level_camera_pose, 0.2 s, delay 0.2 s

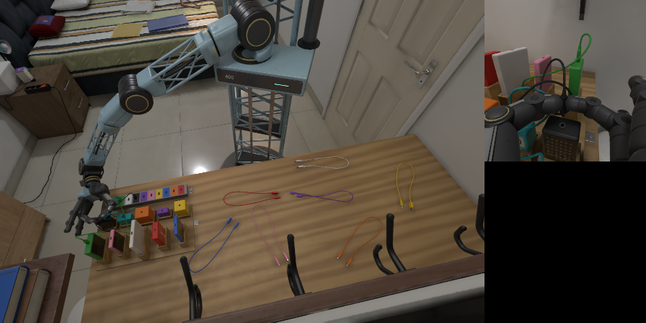R -635 893 362, 41 9 -90, -91 0 -42, 3, tips 0 -16 158, 30 100 175, 0 10 161, -30 96 176. Camera 1016, -3 81 58, 100 4 0
R341723340541509410409500458003t500500500i500500500m500500500r500500500

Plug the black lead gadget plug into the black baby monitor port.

R341723341541509410409500458000t500510494m500484490
